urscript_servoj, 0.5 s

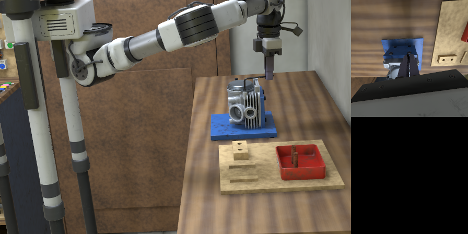R joints 32 109 -90 95 111 -89 51, 736 156 180, -3 1 -100, 20 -98 -1, 4. Torso joints 651. Base. Camera 628 -1573 657, -10 94 -32, 99 8 -8
servoj([0.5587, 1.9037, -1.5660, 1.6529, 1.9337, -1.5571, 0.8916])
rq_move(245)
set_torso([0.651])
set_base([0.000, 0.000, 0.0000])

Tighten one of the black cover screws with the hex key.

servoj([0.5767, 1.9073, -1.5723, 1.6590, 1.9331, -1.5531, 0.9557])
rq_move(254)
set_base([0.000, 0.000, -0.0001])
